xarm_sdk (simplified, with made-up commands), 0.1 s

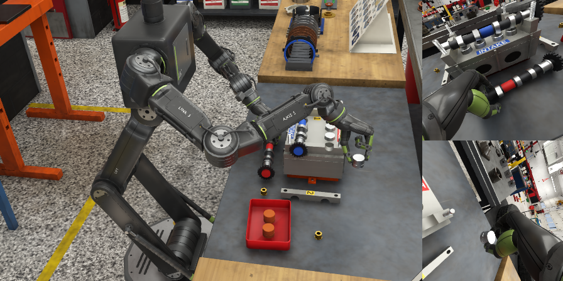R 650 -206 165, 14 -31 -94, 94 35 3, 16, tips 15 25 124, 15 68 125, 6 45 64, -10 43 57, -22 41 51. L 362 48 17, 1 -36 -93, -100 1 -2, 19, tips 15 -23 124, 15 -71 125, 7 -44 74, -10 -40 66, -21 -39 59. Base. Camera 559 -1371 1026, -23 79 -57, 97 22 -7
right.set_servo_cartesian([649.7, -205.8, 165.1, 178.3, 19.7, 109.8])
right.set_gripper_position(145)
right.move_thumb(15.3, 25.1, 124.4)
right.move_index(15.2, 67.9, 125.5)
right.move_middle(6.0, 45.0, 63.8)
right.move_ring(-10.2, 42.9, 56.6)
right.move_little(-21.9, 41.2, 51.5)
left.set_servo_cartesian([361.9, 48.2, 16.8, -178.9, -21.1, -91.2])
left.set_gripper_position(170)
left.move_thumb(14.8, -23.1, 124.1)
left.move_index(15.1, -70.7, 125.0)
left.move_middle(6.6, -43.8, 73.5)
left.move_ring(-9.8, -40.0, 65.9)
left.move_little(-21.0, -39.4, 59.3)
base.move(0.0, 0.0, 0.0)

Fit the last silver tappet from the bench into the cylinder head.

right.set_servo_cartesian([620.2, -153.5, 199.0, 179.0, 19.3, 109.5])
right.set_gripper_position(14)
right.move_thumb(15.6, 34.7, 122.5)
right.move_index(16.2, 58.9, 123.5)
right.move_middle(6.0, 45.1, 63.7)
right.move_ring(-10.3, 43.2, 56.0)
right.move_little(-21.2, 41.0, 52.0)
left.set_servo_cartesian([361.9, 48.5, 16.8, -178.9, -21.1, -91.2])
left.set_gripper_position(167)
left.move_thumb(14.9, -22.9, 124.1)
left.move_index(15.0, -70.5, 125.0)
left.move_middle(6.6, -43.9, 73.7)
left.move_ring(-9.9, -39.8, 65.2)
left.move_little(-20.7, -39.4, 59.3)
